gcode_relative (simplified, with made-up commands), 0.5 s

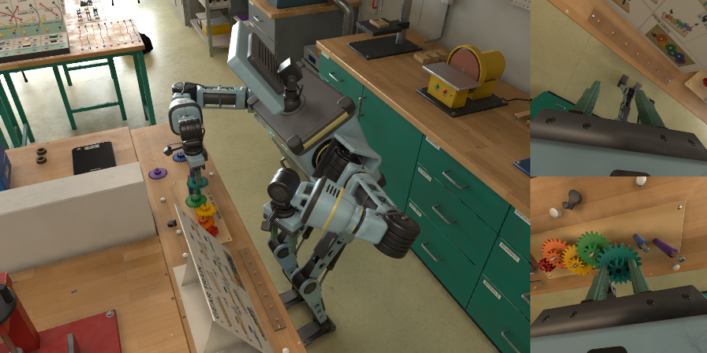R 442 -92 124, 0 1 -100, -6 -100 -1, 33. L 345 383 195, 0 0 -100, 31 -95 0, 60. Base. Camera 777 1168 1131, -34 -71 -62, -90 44 -1

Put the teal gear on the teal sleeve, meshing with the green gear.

T1 G91 G1 X0.1 Y0.4 Z-11.6 A0.0 B0.0 C0.0 S21.8
